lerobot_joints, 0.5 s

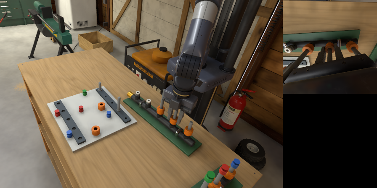R joints -33 47 81 0 53 15, 469 270 74, -1 -1 -100, -31 95 0, 29. Torso joints 520. Base. Camera 928 588 577, -53 -60 -60, -79 60 10
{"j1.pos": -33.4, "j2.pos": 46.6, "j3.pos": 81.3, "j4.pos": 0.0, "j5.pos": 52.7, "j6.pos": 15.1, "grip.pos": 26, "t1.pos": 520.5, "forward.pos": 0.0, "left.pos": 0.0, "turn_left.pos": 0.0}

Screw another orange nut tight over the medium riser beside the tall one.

{"j1.pos": -33.4, "j2.pos": 46.6, "j3.pos": 81.4, "j4.pos": -0.1, "j5.pos": 52.4, "j6.pos": 61.7, "grip.pos": 0, "t1.pos": 520.5, "forward.pos": 0.0, "left.pos": 0.1, "turn_left.pos": 0.0}
